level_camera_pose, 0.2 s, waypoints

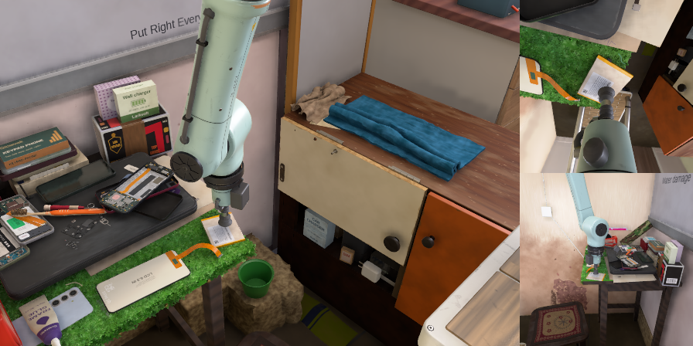R -55 597 616, 0 100 0, 39 0 92, 40. Camera 616, 1 62 79, 100 -1 0
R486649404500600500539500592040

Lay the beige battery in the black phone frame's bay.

R486653404500600500539500592000
